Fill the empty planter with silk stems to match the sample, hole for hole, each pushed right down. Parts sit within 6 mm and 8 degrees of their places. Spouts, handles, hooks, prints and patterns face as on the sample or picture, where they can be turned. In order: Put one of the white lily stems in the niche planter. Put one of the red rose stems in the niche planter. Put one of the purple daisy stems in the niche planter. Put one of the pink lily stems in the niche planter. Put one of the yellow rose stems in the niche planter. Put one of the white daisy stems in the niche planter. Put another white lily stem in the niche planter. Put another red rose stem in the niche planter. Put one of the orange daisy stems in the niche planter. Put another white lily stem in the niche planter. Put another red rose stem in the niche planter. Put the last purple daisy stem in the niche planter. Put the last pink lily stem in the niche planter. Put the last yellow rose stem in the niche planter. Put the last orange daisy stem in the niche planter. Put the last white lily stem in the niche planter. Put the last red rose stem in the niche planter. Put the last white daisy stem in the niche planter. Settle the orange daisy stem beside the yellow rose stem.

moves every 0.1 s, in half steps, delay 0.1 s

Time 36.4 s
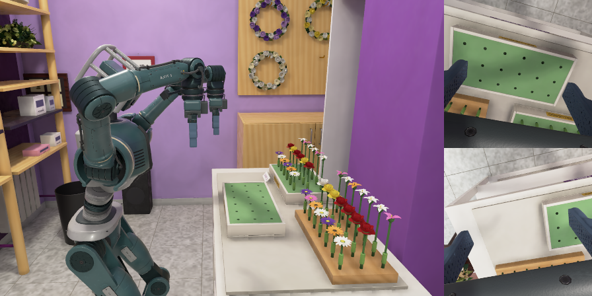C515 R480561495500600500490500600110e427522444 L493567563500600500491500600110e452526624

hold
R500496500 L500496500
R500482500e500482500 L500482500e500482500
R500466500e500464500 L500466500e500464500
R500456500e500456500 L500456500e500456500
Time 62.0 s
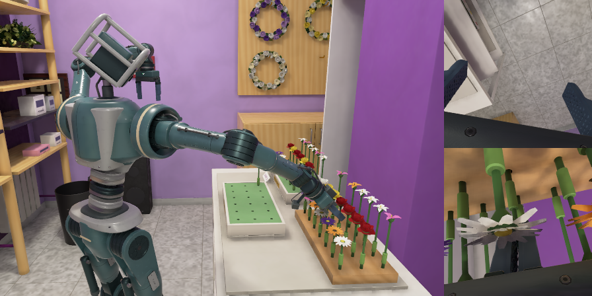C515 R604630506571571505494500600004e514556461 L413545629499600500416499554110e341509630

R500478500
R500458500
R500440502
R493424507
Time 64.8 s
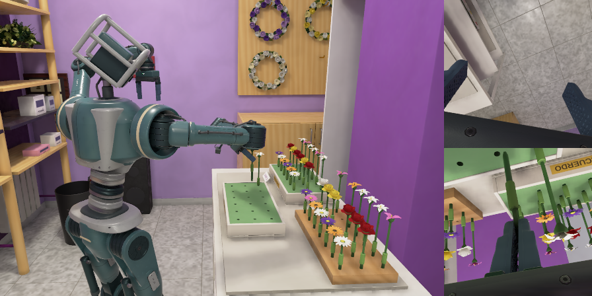C515 R533608600571571505493500600004e528564527 L413545629499600500416499554110e341509630

R471524547
R483520527
R492516511
hold
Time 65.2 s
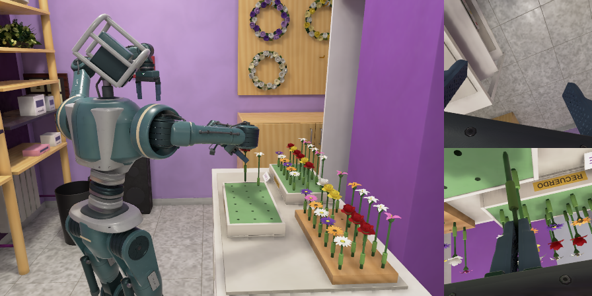C515 R528613609571571505494500600004e523567540 L413545629499600500416499554110e341509630

R500502500
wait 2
R502508500
R502518500
R500524500
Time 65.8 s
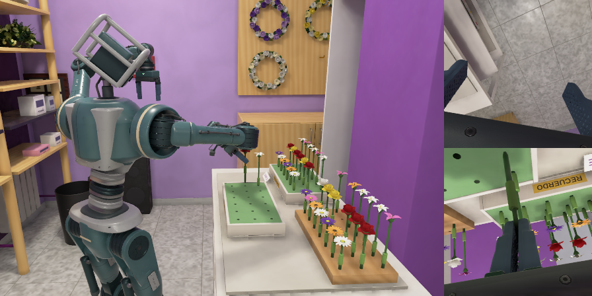C515 R528614609571571505493500600004e523568540 L413545629499600500416499554110e341509630

R500526500
R500532500
R500540500e495512505
R500548500
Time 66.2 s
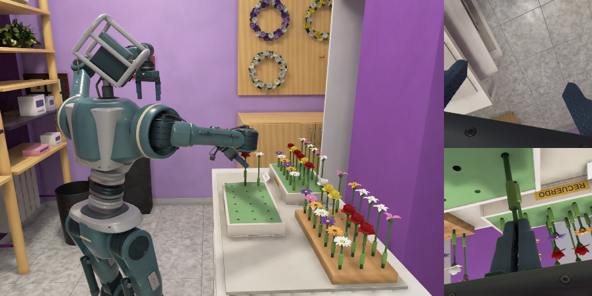C515 R528620609571571505493500600004e522571540 L413545629499600500416499554110e341509630

R502550500
R502540500
R502530500
hold
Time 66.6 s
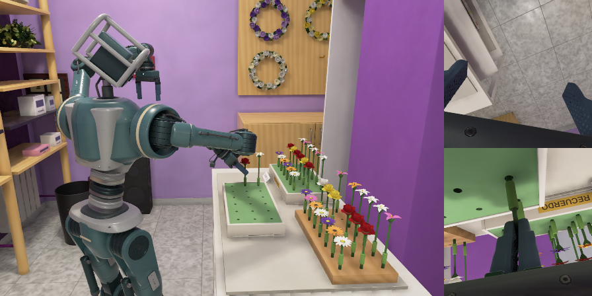C515 R528628609571571505494500600004e521574541 L413545629499600500416499554110e341509630

R500516500
hold
hold
R502508500500500502522
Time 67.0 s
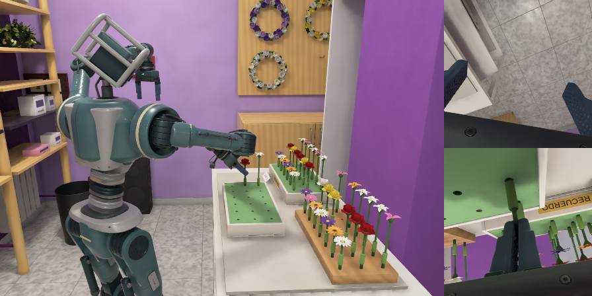C515 R528629609571570505494500600004e521575541 L413545628500600500416499554110e341509630

R502502500
R502496500
hold
hold
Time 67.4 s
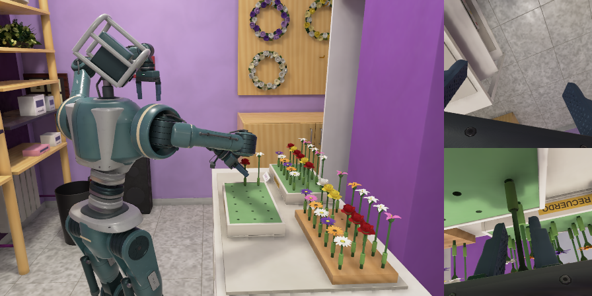C515 R528629609571571504494500600026e521575541 L413545629499600500416499554110e341509630

R498496500
R494492501
R486484499
R470470498
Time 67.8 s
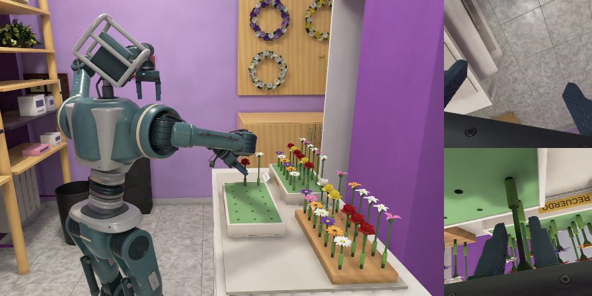C515 R527627609571571504494500600026e521574541 L413545629499600500416499554110e341509630

R458458496e497482514
R450448495e497478518
R453444491e499466516
R473446481e508450501
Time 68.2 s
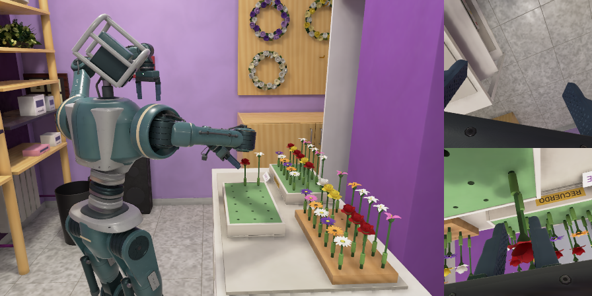C515 R517618608571571505493500600026e520571544 L413545629499600500416499554110e341509630

R498452467e518438481
R530468449500500502500e527438452
R555484437499500504500e532458427
R568498432499502506500e532482406
